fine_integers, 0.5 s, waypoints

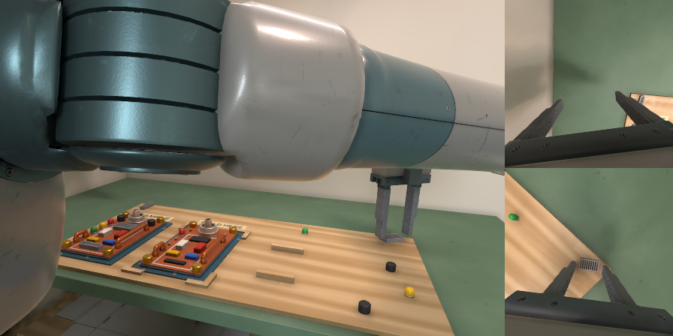R 638 -571 34, 0 0 -100, 43 -90 0, 65. L 804 275 112, 0 0 -100, 8 -100 0, 128. Base. Camera -135 -332 328, 97 13 -20, 14 -99 3
63806,-57103,3433,-30623,-6983,-39,6524,80423,27453,11225,-31374,-1316,-39,12800,0,0,0

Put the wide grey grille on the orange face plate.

63793,-57111,2177,-30624,-6983,-36,6524,80417,27462,11232,-31391,-1318,-36,12800,2,3,0
